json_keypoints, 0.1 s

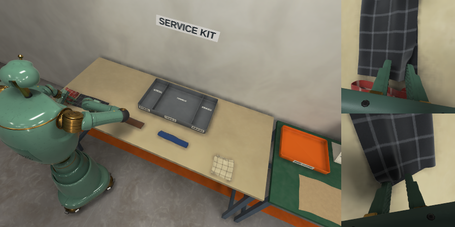R 410 -92 29, 49 3 -87, 87 -1 49, 24. L 401 160 30, 40 -45 -80, -85 14 -51, 24. Base. Camera -358 -900 1287, 60 17 -78, 35 -93 7
{"right": {"points": [351.3, -95.6, 133.8, 390.4, -91.4, 18.2, 429.1, -91.7, 39.8]}, "left": {"points": [352.2, 213.7, 125.3, 381.6, 162.6, 18.5, 419.5, 156.6, 41.0]}, "base": [0.0, 0.0, 0.000]}

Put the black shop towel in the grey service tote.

{"right": {"points": [361.7, -95.8, 147.5, 387.5, -92.5, 28.3, 428.4, -93.0, 45.4]}, "left": {"points": [358.8, 212.8, 139.2, 379.5, 165.6, 28.6, 418.2, 156.7, 48.6]}, "base": [0.2, 0.0, 0.000]}
